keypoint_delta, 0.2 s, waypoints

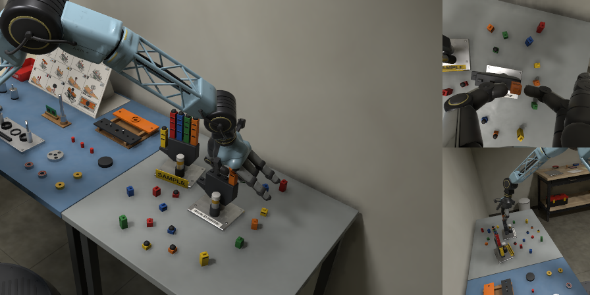R 101 870 1076, 21 94 27, 87 -5 -50, 29, tips 0 -28 158, 30 120 161, 0 25 160, -30 120 161. Base. Camera 1022, 4 58 81, 100 -7 0

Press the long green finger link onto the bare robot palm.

R481499478494501493490502505t500500500i500504496m500501500r500504497 B500500500
